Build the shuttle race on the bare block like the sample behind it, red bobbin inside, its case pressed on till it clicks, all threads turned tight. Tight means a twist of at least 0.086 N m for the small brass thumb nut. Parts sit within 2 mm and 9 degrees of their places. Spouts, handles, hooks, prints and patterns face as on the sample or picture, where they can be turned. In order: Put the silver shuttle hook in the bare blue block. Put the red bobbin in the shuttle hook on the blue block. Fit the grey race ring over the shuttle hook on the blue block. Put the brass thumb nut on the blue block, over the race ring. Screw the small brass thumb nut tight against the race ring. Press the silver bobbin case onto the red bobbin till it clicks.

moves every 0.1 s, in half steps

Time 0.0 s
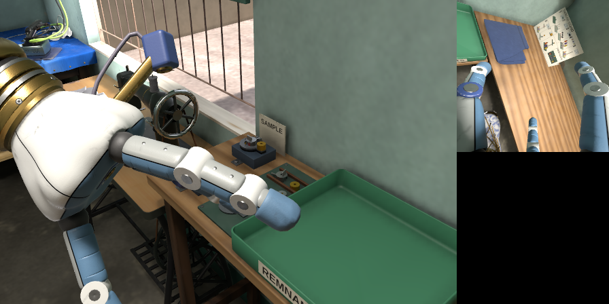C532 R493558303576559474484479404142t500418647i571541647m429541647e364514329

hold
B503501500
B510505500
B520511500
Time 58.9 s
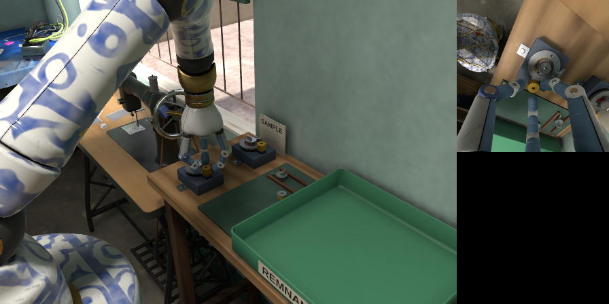C532 R478633448499600502574500567029t500477647i519511646m480511647e478526378

R502502499500394500500
R500502500500394500500e530526489
R498502501500394500500
R501502502500394500500
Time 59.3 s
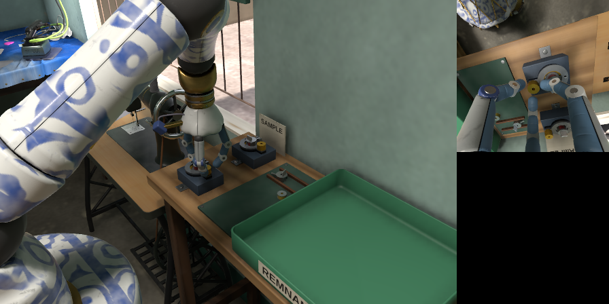C532 R478633448499600502506498600029t500477647i519511646m480511647e484531376

R500502500499394498500e525526490
R498502501499396498500
R500502500500394500500
R499502498500394500500e522528492
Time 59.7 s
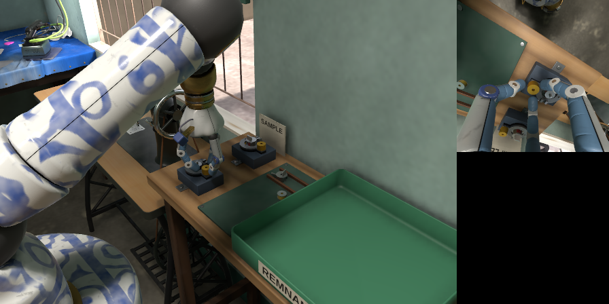C532 R478633448499600502434498575029t500477647i519511646m480511647e489536374

R499502498500394500500
R500502500500394500500
R500502500499394498500e516526495
R498502501499392498500
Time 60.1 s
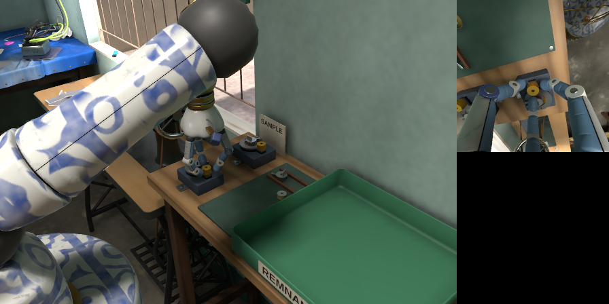C532 R478634447499600502400499507029t500477647i519511646m480511647e493542372

R500502500500394500500e516528495
R500502500500394500500
R500502500500394500500e513526494
R498502501499394498500
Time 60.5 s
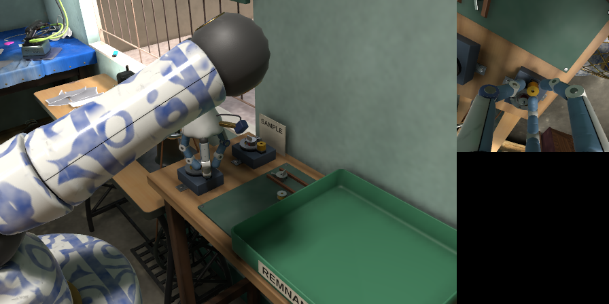C532 R478634448499600502424500435029t500477647i519511646m480511647e496547371

R499502498500396500500e512524496
R499502498500414500500
R500502500500438500500
R500502500500468500500
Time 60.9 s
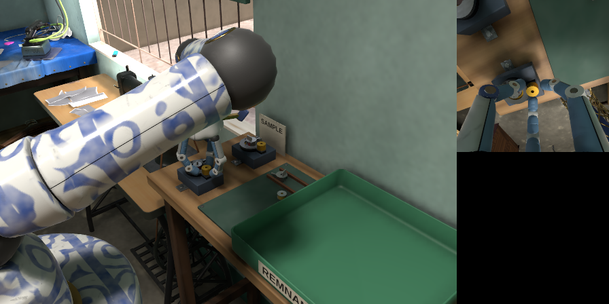C532 R478635448499600502476501403029t500477647i519511646m480511647e498551371

R500500500500488500500
hold
hold
R500500500500502500500t500503500i498499500m502499500
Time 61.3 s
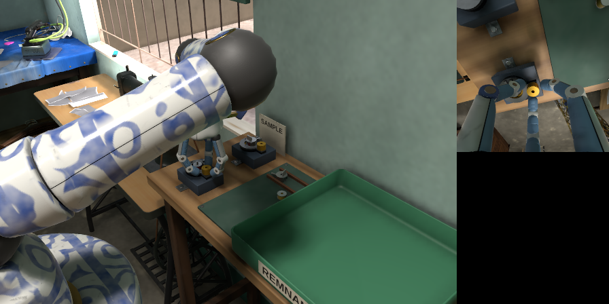C532 R478635448499600502481501402029t500477647i519511646m480511647e498551371

R500500500500504500500t500506500i496498500m504497500
Rm504497500
R500500500500504500500t500506500i496497500m505497500
Rt500506500i496497500m505498500
